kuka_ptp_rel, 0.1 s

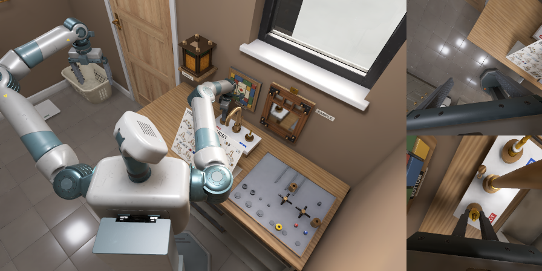R joints 93 -12 128 54 64 63 -106, 770 -328 116, 0 0 -100, -95 32 0, 31. L joints 130 44 -112 89 -63 98 -139, 605 323 514, 0 0 -100, 0 -100 0, 128. Torso joints 822. Base. Camera -328 -185 1279, 63 -1 -78, 2 -100 2

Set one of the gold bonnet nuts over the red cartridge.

R: PTP_REL {A1 -0.39, A2 -0.27, A3 -1.14, A4 0.00, A5 1.09, A6 0.53, A7 10.54}
R: GRIP(0.0)
